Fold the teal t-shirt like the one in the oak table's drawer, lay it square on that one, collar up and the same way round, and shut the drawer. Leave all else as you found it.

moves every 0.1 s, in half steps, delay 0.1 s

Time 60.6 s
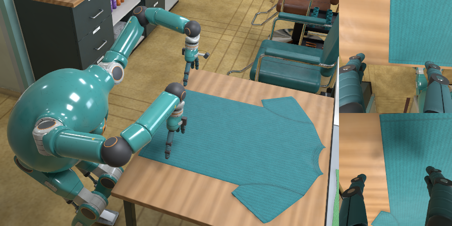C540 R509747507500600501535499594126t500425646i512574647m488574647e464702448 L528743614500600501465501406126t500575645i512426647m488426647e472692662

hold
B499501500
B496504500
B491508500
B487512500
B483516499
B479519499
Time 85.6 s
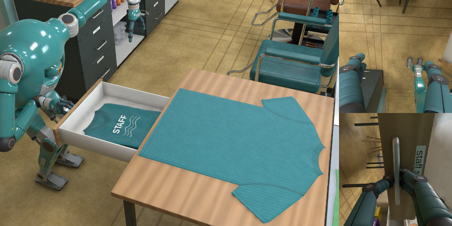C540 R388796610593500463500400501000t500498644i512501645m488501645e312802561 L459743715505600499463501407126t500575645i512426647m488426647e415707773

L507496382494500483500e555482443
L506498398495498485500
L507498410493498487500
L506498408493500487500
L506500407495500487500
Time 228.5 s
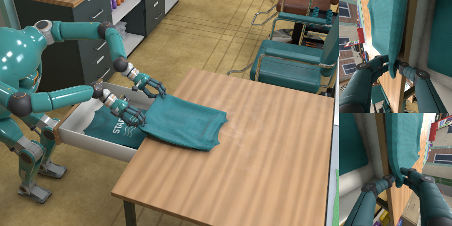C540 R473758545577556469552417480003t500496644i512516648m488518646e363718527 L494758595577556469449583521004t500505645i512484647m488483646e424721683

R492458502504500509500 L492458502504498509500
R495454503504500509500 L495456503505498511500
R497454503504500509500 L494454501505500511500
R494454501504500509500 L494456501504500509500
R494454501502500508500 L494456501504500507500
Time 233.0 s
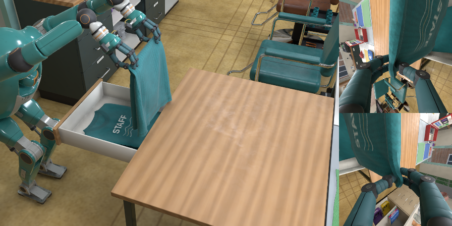C540 R467689547566571474566429474003t500496645i512515647m488518646e365685551 L488689597566571474434571526004t500505645i512485647m488483646e409686661

hold
hold
hold
hold
hold
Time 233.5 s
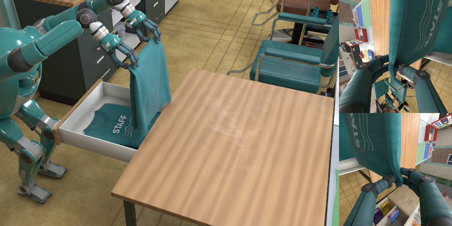C540 R467689547566571474566429474003t500496645i512515647m488518646e365685551 L488689597566571474434571526004t500505645i512485647m488483646e409686661

hold
hold
R488500503 L488498503
R477500507 L477498507
R471500508 L472500510
R472500510 L470500511
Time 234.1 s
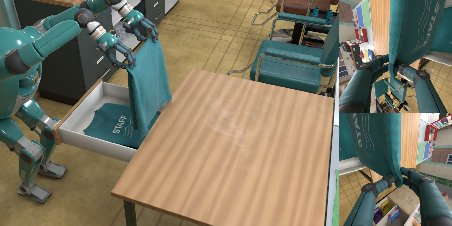C540 R463689548566570474566429474003t500496645i512515647m488518646e362684545 L484689598566571474435571526004t500505645i512485647m488483646e410685667

R470500511 L470500511500498500500
R468500511 L468500511
R468498511 L468500511
R466498512 L466498514
R466500512 L464500514
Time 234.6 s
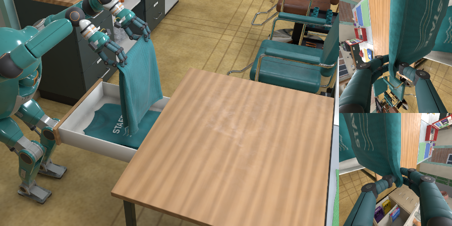C540 R456689551566570474566429474003t500496645i512515647m488518646e358684539 L476689601566570475434571526004t500505645i512485647m488483646e412685674

R464500514 L464500512
R464500514 L462500512
R462500512500498502500e475490481 L462498512
R462500512 L460498513500498502500
R460498513 L460500515
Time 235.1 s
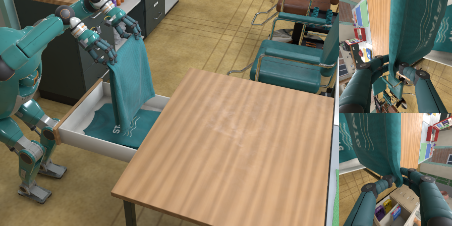C540 R444689555566571474566429475003t500496645i512515647m488518646e351682532 L465689605566571475434571525004t500505645i512485647m488483646e413684683

R460500515 L460500515
R460500515 L460500515
R458500513 L458500513
R458500513502498500500 L456500514
R458500515 L456500514
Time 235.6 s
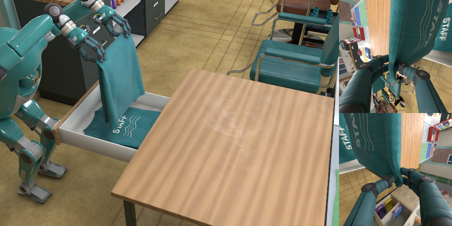C540 R434689558566571474566429475003t500496645i512515647m488518646e347681529 L454689609566571475434571525004t500505645i512485647m488483646e412683687

R458502515 L456502516500498500500
R456500516 L456502516
R456500516 L456500516
R456500514 L454498516500500502500e491488516
R456500514 L454500514e491488514
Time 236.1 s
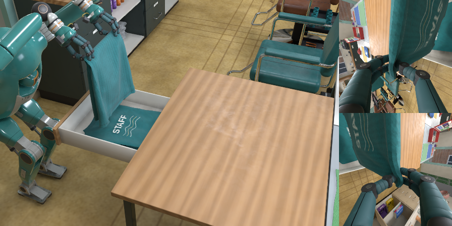C540 R422689563566571475566429475003t500496645i512515647m488518646e341681525 L442689613566571475434571525004t500505645i512485647m488483646e411682692

R456500516 L454502514e492490512
R456502516 L454500514
R456502516 L454500516
R454500514 L454500516
R454500514500498502500 L454500514
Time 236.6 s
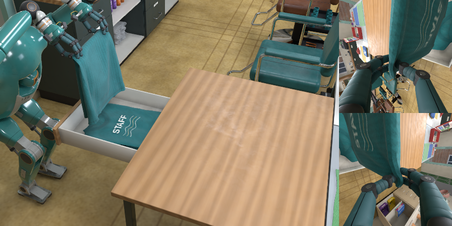C540 R410690567566570475566429475003t500496645i512515647m488518646e337679523 L429690617566571476433570525004t500505645i512485647m488483646e409679696

R456500516e479490496 L454500514
R456502514 L456502514
R456500516 L456500516
R456500516 L454500514500498500500
R456502514 L454502514
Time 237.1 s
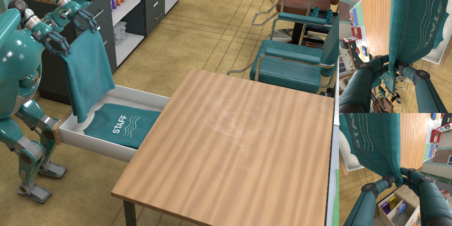C540 R396690571566571476566429475003t500496645i512515647m488518646e331677521 L416690622566571476433571524004t500505645i512485647m488483646e407676697

R458502513 L456502514
R458502515 L458500513e487484505
R458502515 L458502513
R460502513 L458502513
R462502512e502500500 L458502513
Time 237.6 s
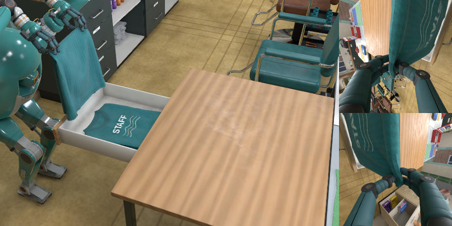C540 R386691575566571475566429476003t500496645i512515647m488518646e328675521 L405691625567571476433571524004t500505645i512485647m488483646e404673698

R460504513e504500501 L460502513500500502500
R460506515500498502500e494494501 L460504513
R458506515 L458508513
R460508513 L458508513500498502500
R462510512500500502500 L462510512
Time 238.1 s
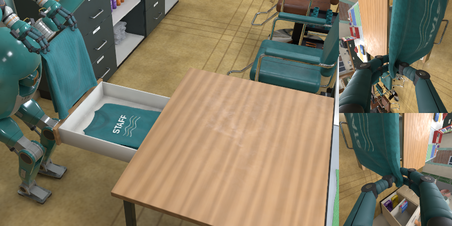C540 R374692579566571476567430476003t500496645i512515647m488518646e326674522 L392692629566571477433570524004t500505645i512485647m488483646e401669697

R468512511 L466512512
R474514510500498502500 L472514510500500502500
R479516509501498504500 L477516509501500504500
R485520505e508504500 L483518506
R489524505501500504500e516510499 L487524505503500503500
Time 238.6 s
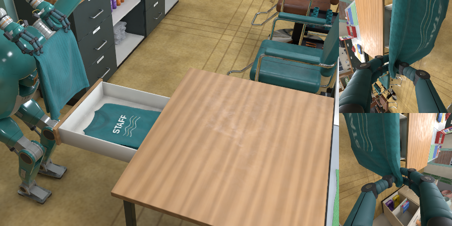C540 R367697581565572477568431476003t500496645i512515647m488518646e326673522 L385697632565573477431569524004t500505645i512485647m488483646e399667696

R491528504501500504500e514510497 L488528503503498503500
R493530504503500503500 L490530502501498504500
R492528502503498503500 L492530502e500500502
R496518501 L497518503500500502500
hold
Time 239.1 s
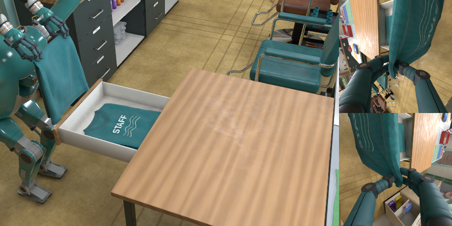C540 R365704582563574478570433476003t500496645i512515647m488518646e327675521 L383704633564574479430567524004t500505645i512485647m488483646e399668695

L500500500
hold
hold
hold
hold
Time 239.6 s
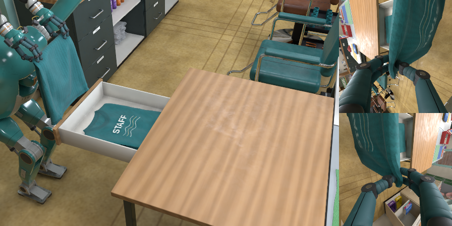C540 R365704582563574479570433476003t500496645i512515647m488518646e327675521 L383704633563575479429567524004t500505645i512485647m488483646e399668696

hold
hold
hold
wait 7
R507516496501500504500 L507516496501500506500
R517532494502500510500 L515530493502500510500
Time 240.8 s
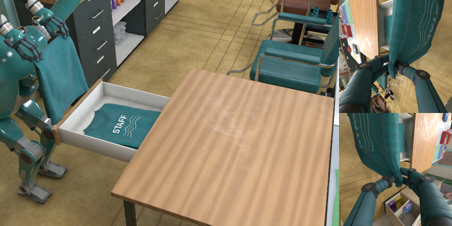C540 R365704582563575479570433476003t500496645i512515647m488518646e327675521 L383704632563575479429566524004t500505645i512485647m488483646e399668696

R525534491503500512500 L523534491504500509500
R526530490503500512500 L526530490504500509500m500519492
R530522489502500510500 L528522490502500510500
R536512488502500508500 L534514488502500510500
R542508485503500505500 L542508487502500508500
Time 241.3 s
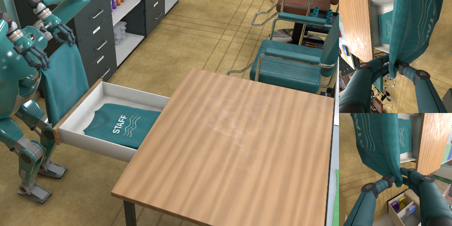C540 R372712579555581480577442474003t500496645i512515647m488518646e331681518 L389712630555581481423558526004t500505645i512485647m488483646e405674696

R548506483503498505500e506518490 L546506484501500506500e514520507
R551506483501498506500e507516494 L549506483501498504500e512518508
R553504482501500504500 L554506484501498504500e513522505
R555508482501500504500 L556508484503500505500e515522503
R555510482501498504500 L554510484503500505500
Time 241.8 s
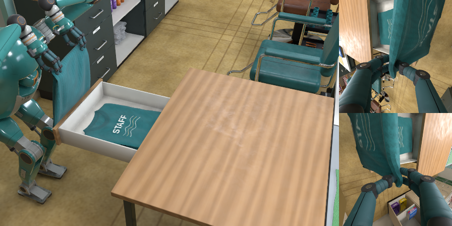C540 R386714575550585483580447473003t500496645i512515647m488517646e334686516 L403714625551585483420553526004t500505645i512485647m488483646e410680697

R555512482501498504500 L552512484501498504500
R556514484501498504500 L554514484501498504500
R556516486501498504500 L556516486501500504500
R556518486501500504500 L554518486501500504500
R554520486503500503500 L552520486501498504500
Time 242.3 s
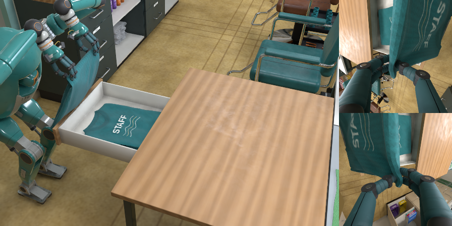C540 R401718570547587484583451474003t500496645i512515647m488517646e340691517 L418718621547587485417549527004t500505645i512485647m488483646e414687697

R552522486503498503500 L552522486501498504500
R552526484501498504500 L550526487501498504500
R552528486501498504500 L549530489501500504500
R550532487 L549532489501500504500e507516496
R548534487500498502500 L546534488
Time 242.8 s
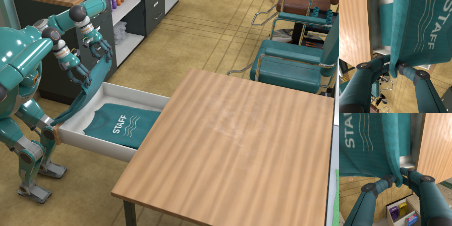C540 R416725567543589487586455474003t500496645i512515647m488517646e346696518 L432725618543590487414545526003t500505645i512486647m488484645e417693696

R544536486 L544536488500498502500
R544538488500500502500e516514507 L543538489501498504500
R544538488501500504500 L543538489
R543536489501498504500 L539538491500500502500
R539536489 L537538492500498502500
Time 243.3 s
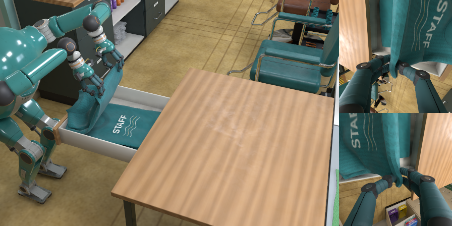C540 R430737563540591488587459475003t500496645i512515647m488517646e353703521 L445737614540591488413542526003t500505645i512486647m488484645e420700693

R537536490500498502500 L537536490500498502500
R535536490 L535534490500500502500
R533536491500500502500 L531536493500500502500
R533536493500500502500 L531536493500498502500
R531536491500500502500 L529536492
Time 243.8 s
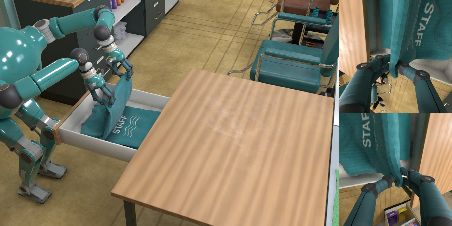C540 R438746560538592489588460475003t500496645i512515647m488517646e357707523 L454746612538592489412540525003t500505645i512486647m488484645e421704691

R529534492500498502500 L527534492500500502500
R525532492 L525532494500500502500
R523532495500500502500 L521532495500500502500
R521528493 L518528496500500502500
R512516497 L512516497
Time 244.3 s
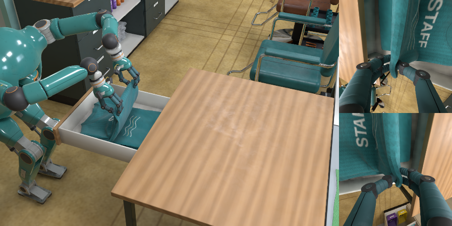C540 R446756558536593490589463475003t500496645i512515647m488517646e362713526 L461756610536593490411537525003t500505645i512486647m488484645e423710687

R504504499
hold
hold
L500500500
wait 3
R510510498500498498500 L510510498500498498500
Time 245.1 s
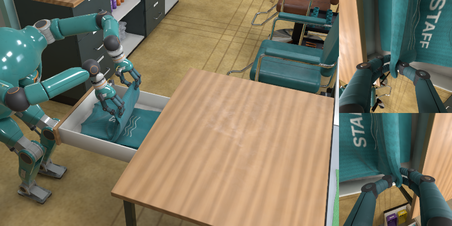C540 R447756558536593490589462475003t500496645i512515647m488517646e362713527 L462756610536593490411537525003t500505645i512486647m488484645e423711687

R520520496499498496500 L520520496499498496500
R523528495499500496500 L525526494499500496500
R525528494499500494500 L525528494497500495500
R527532494497498495500 L528532496498500492500
R531532493496498493500 L529534494498500492500
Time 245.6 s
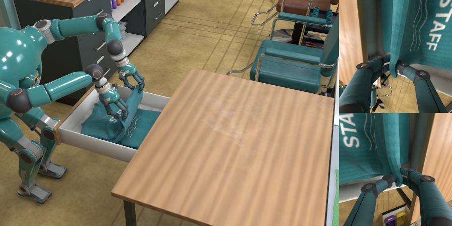C540 R452761557539591489588459476003t500496645i512515647m488517646e364716528 L467762609539591489412541524003t500505645i512486647m488484645e423714686

R531534493498500492500 L529536494499500494500
R531536493498500492500 L530534496496498493500
R531536493498498492500 L529534494496498493500
R529536494499498494500 L531536493498500492500
R529536492499500494500 L531536493498500492500
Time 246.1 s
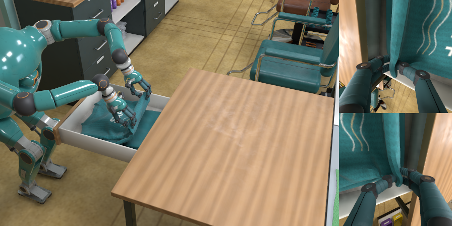C540 R461771556546588488585453478003t500496645i512515647m488517646e366722530 L475771607545588488414547522003t500505645i512486647m488484645e424719684

R529536494498500492500 L527536494499500494500
R527534492496500493500 L525534494499500494500
R525530492499498494500 L525530494498500492500
R523528495499498494500 L521528495
R520526496499500494500 L518524496499500494500
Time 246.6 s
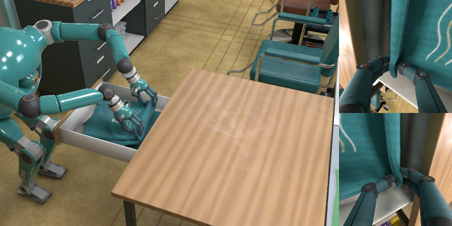C540 R469780554550585487583448479003t500496645i512515647m488517646e369728534 L483781605551585487417552521003t500505645i512486647m488484645e424725681

R510514498 L512514497
hold
hold
L500500500
hold
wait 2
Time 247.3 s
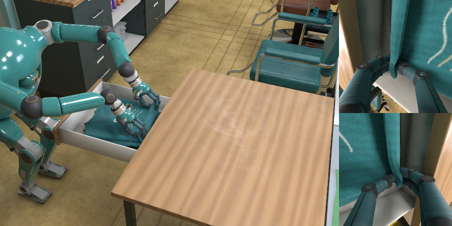C540 R471784553553584487581446479003t500496645i512515647m488517646e370730535 L485784605553584487419555521003t500505645i512486647m488484646e424727680

R502500500
hold
hold
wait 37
R502500500499500496500t500523486i500477490 L502500500499500496500t500476485i500522490m500518493
R504500499498500492500t500511493i500485494m500487496 L506500499496500493500t500488492i500514494m500512496
